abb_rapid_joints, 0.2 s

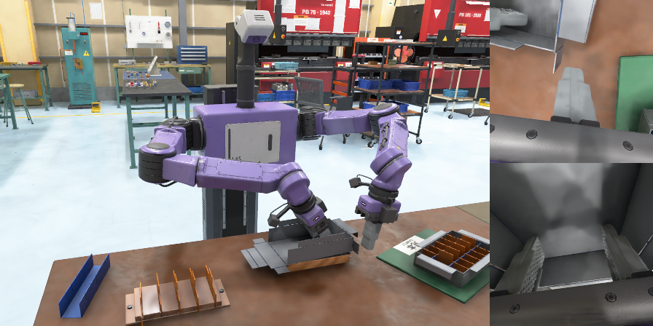R joints 91 26 85 93 -57 -67 -9, 499 54 49, 0 51 -86, -100 0 0, 68. L joints 107 30 68 77 -38 -89 67, 586 131 69, -1 -17 -99, 0 99 -17, 0. Torso joints 636. Base. Camera 1256 -462 560, -88 34 -32, 35 94 2
T_ROB_R: MoveAbsJ [91.1,26.0,84.9,93.0,-57.0,-67.4,-9.2], vmax, fine, tool0;
T_ROB_R: g_MoveTo 67.9;
T_ROB_L: MoveAbsJ [107.0,30.2,67.8,76.6,-38.4,-89.1,66.6], vmax, fine, tool0;
T_ROB_L: g_MoveTo 0.0;
Set_torso [635.7];
Set_base [0.0,0.0,0.0];

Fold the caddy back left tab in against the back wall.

T_ROB_R: MoveAbsJ [89.8,25.2,84.0,92.0,-58.1,-66.9,-10.1], vmax, fine, tool0;
T_ROB_R: g_MoveTo 68.0;
T_ROB_L: MoveAbsJ [105.5,28.4,67.4,75.4,-39.3,-86.6,66.0], vmax, fine, tool0;
Set_torso [634.6];
